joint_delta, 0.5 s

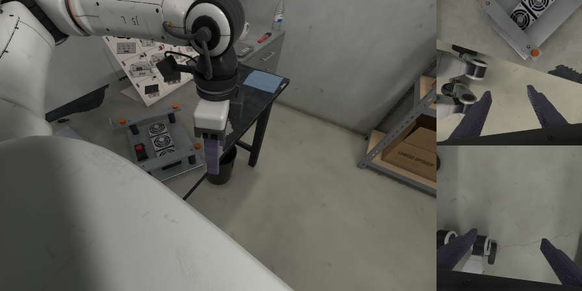R joints -26 132 28 115 -58 71 -140, 393 -296 167, 0 0 -100, 0 -100 0, 128. L joints 112 58 -99 130 -75 90 9, 334 215 142, 0 0 -100, 88 47 0, 72. Torso joints 207. Base. Head 39 49. Camera 131 48 473, 51 41 -75, 62 -78 0

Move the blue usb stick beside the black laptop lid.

R500500499500499500500500 L499499500499499499499500 B362507444 E500500
